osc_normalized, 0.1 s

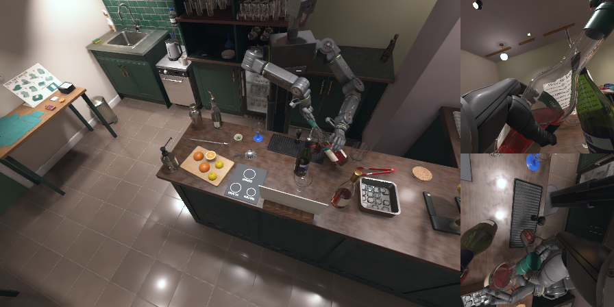R 594 32 316, 58 56 -60, -67 -9 -73, 22, tips 12 21 105, 20 58 105, 4 52 104, -8 34 48, -18 34 44. L 701 120 207, 55 -59 -59, -73 0 -68, 70, tips 13 5 104, 17 -83 106, 4 -74 107, -12 -75 104, -23 -79 90. Base. Camera 1430 -316 1141, -61 -8 -79, 0 99 -10

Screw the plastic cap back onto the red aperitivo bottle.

[0.000, 0.000, 0.000, 0.000, 0.000, 0.000, 0.82, 0.000, 0.000, 0.000, 0.000, 0.000, 0.000, 0.000, 0.000, 0.000, 0.000, 0.000, 0.000, 0.000, 0.000, 0.000, 0.000, 0.000, 0.000, 0.000, 0.000, 0.000, -0.37, 0.000, 0.000, 0.000, 0.000, 0.000, 0.000, 0.000, 0.000, 0.000, 0.000, 0.000, 0.000, 0.000, 0.000, 0.000, 0.000, 0.000, 0.000]
